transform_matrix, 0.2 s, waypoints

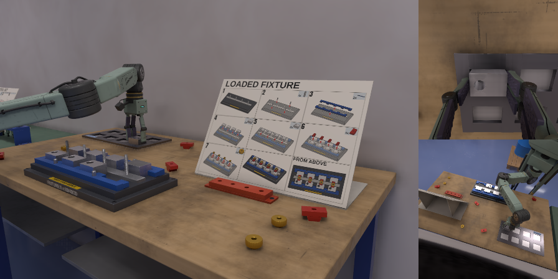R 769 123 899, 0 0 -100, -39 92 0, 61. Base. Camera 448 -1133 1164, 44 87 -22, 89 -46 -2
matrix: -0.919 -0.394 -0.003 0.769 -0.394 0.919 -0.001 0.123 0.003 0.001 -1.000 0.899; gripper: 0.061
base: 0.000 0.000 0.000

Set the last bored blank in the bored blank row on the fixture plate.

matrix: -0.919 -0.393 -0.003 0.769 -0.393 0.919 0.000 0.123 0.003 0.001 -1.000 0.899; gripper: 0.021
